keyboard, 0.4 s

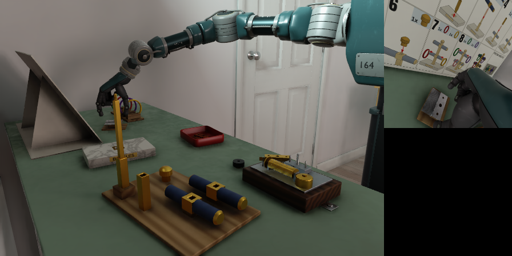R -275 245 1011, 0 100 0, -100 0 -8, 46, tips 15 5 124, 15 88 125, 6 43 74, -10 40 65, -21 39 59. Base. Camera 1143, -1 29 96, 100 2 0

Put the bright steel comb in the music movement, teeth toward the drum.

> f22 w1 x12 thumb 0 10 0 index 0 -11 0
